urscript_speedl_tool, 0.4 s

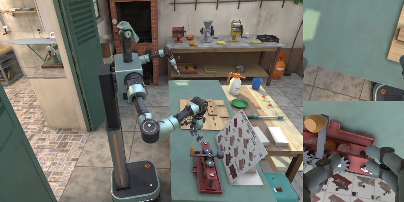R 240 863 950, 0 100 -1, -24 1 97, 34, tips 0 -26 145, 12 25 147, -12 25 146. L 223 847 1886, 43 90 7, 17 0 -99, 126, tips 0 75 145, 12 -74 147, -12 -74 147. Base. Camera 1100, -2 53 85, 100 4 0

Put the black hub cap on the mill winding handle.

speedl(in_tool([0.000, -0.008, 0.004, -0.01, 0.00, 0.00]), a=5) # right
rq_move(184) # right
set_thumb([0.000, 0.000, 0.000]) # right
set_index([0.000, 0.000, 0.000]) # right
set_middle([0.000, 0.000, 0.000]) # right
speedl(in_tool([0.002, 0.009, -0.003, 0.00, 0.00, 0.00]), a=5) # left
rq_move(0) # left
set_thumb([0.000, 0.000, 0.000]) # left
set_index([0.000, 0.000, 0.000]) # left
set_middle([0.000, 0.000, 0.000]) # left
set_base([-0.007, 0.044, 0.054])
